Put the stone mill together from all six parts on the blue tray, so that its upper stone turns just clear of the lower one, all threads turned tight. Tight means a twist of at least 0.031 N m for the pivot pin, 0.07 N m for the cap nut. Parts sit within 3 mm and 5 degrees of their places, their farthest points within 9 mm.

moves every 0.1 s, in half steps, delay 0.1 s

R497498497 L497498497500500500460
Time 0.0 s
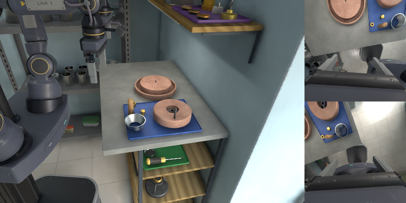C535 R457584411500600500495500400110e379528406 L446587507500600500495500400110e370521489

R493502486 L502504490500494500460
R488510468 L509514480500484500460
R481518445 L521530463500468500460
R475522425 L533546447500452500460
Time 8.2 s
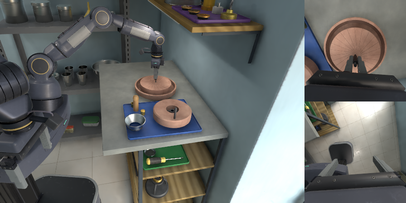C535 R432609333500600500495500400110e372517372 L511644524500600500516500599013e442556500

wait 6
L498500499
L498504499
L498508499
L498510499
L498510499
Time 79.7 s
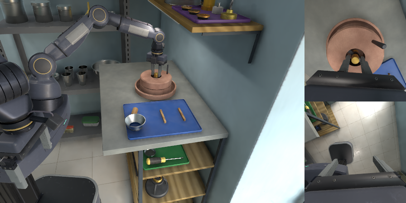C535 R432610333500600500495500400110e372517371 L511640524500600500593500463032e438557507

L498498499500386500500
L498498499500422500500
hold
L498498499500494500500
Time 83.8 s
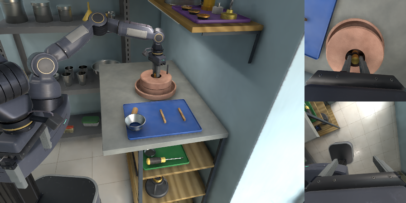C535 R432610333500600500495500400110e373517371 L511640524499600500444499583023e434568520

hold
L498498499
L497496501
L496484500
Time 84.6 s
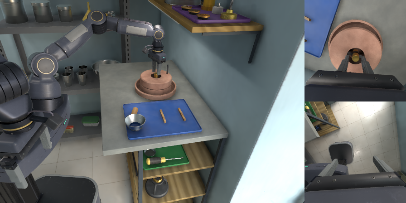C535 R432610333500600500495500400110e372517371 L511635523499600500440500580038e434566519

L473478448490424508500
L470488440485412509500
L471492438484408506500
L472498437483406503500
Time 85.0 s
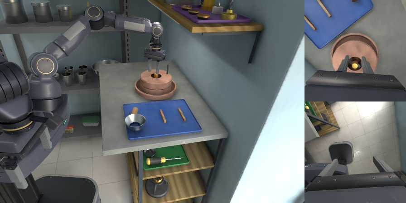C535 R432610333500600500495500400110e372517371 L506631513496600491409500541038e431560518

L474500437482408501500e458466505
L475500438481408498500
L475500438483406494500
L476500441484406493500
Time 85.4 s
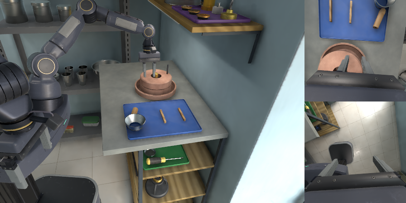C535 R432610333500600500495500400110e372517371 L501631500506597479403501474038e422551518

L477500444484408491506
L479500444488408488500
L479500449491410487500
L480500456493418486500
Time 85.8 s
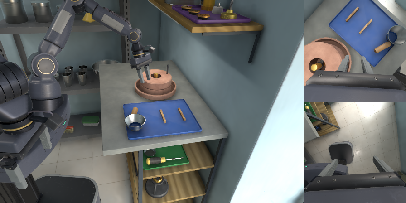C535 R432610333500600500495500400110e372517371 L496632488528594480441501419038e412539511

L483498464495432487500
L485498469496442489500
L485500471498444490500
L483498470500444491500
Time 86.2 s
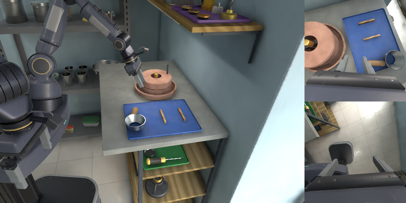C535 R432610333500600500495500400110e373517371 L493632481543590496489501401044e409530499

L483498470500446491500
L484500473502444490500
L482500472503438488500
L477498468506432487500
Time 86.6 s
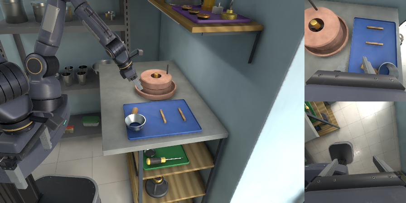C535 R432610333500600500495500400110e373517371 L490632475547587514527501404044e411525486

L474498466506428487500
L474502466507430490500
L475506469509434491500
L477510474508446493500
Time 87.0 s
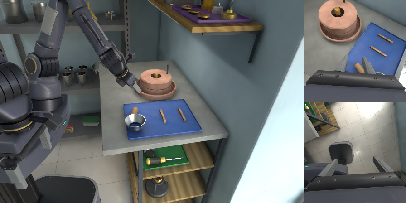C535 R432610333500600500495500400110e373517371 L485632468540582540570500429044e418526473

L482512481504462495500
L489514491503478499500
L493514497501490498500
hold
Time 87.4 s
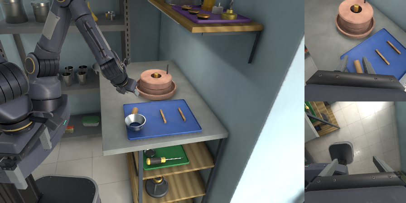C535 R432610333500600500495500400110e372517371 L482635464529579554588500453044e425529462

L498502499500500500500
L498500499
hold
L498504499497496501500
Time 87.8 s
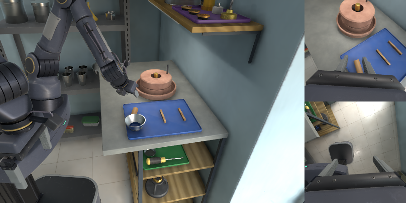C535 R432610333500600500495500400110e372517371 L482636463528579555589500454044e425529461

L502516496495488502500
L504532491492476503500
L507550484488466503500
L508556482487464505500
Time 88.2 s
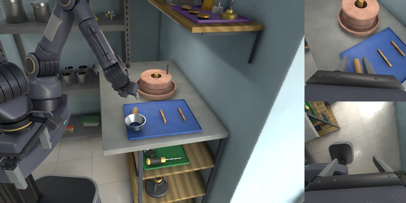C535 R432610333500600500495500400110e372517371 L482640462522581555593500463044e429532460

L505550485488468503500
L503542488490476502500
L501536492493486501500
L501536494496492500500
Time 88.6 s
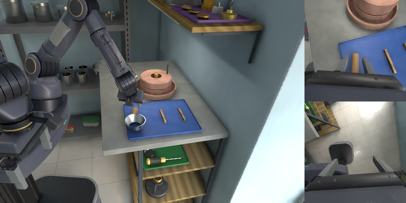C535 R432610333500600500495500400110e372517371 L484651459508586551599500485044e438540456

L500536496
L499534497
L498532499
L498522499
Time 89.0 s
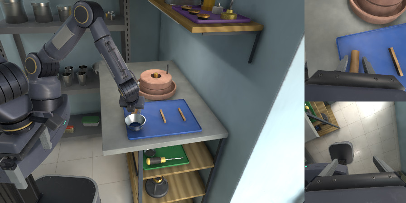C535 R432610333500600500495500400110e372517371 L484659458506587550599500489044e442544454

L498510499
L498502499
hold
hold
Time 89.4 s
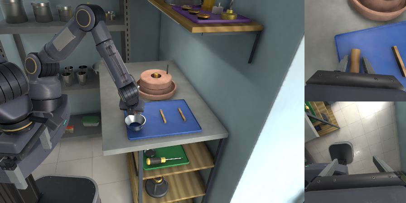C535 R432610333500600500495500400110e372517371 L484662457506587550599500488044e444546453

L497498501500500500476
hold
hold
hold
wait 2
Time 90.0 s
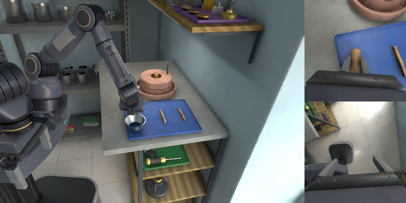C535 R432610333500600500495500400110e372517371 L484662458506587550599500488027e444546453

L499496506
L501490518
L502484529
L502478534498498499500
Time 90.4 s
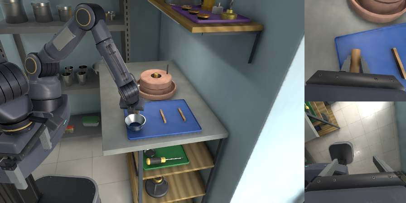C535 R432610333500600500495500400110e372517371 L484661460506587550599500488026e444545454

L503470532496496500500
L506454529491494500500
L510438531484492501500
L514420533479488502500
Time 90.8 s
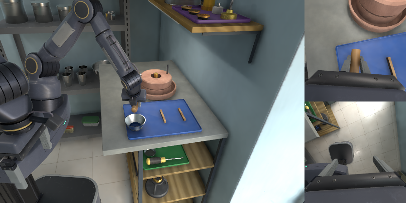C535 R432610333500600500495500400110e372517371 L486653466504589546600500492026e440541461

L518414539473482501500
L524418548465476500500
L533430559457472498500
L541442565454468495500
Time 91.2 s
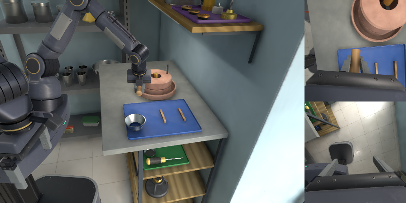C535 R432610333500600500495500400110e372517371 L490636475499597525600500506026e431534476

L544454568451466491500
L547462570450464488500
L550466569452464485500
L550470569454464481500e495532568
